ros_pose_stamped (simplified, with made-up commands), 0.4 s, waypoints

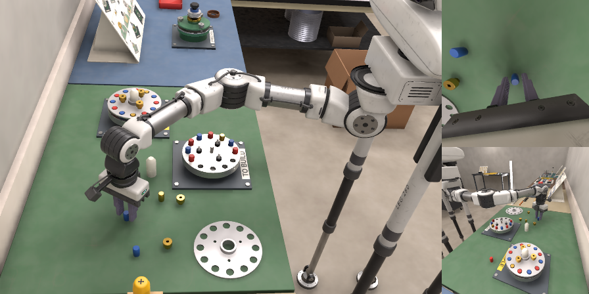R 856 177 885, 0 0 -100, 85 -52 0, 27. Base. Camera 743 895 1729, -11 -75 -65, -99 7 8
pose: {position: {x: 0.8560, y: 0.1769, z: 0.8850}, orientation: {x: 0.872, y: 0.490, z: 0.000, w: 0.002}}
gripper: {position: 0.0274}
base: {forward: 0.0000, left: 0.0000, turn_left: 0.000}

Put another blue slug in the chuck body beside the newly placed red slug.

pose: {position: {x: 0.8560, y: 0.1769, z: 0.8851}, orientation: {x: 0.872, y: 0.490, z: 0.001, w: 0.002}}
gripper: {position: 0.0004}
base: {forward: -0.0002, left: -0.0001, turn_left: 0.000}
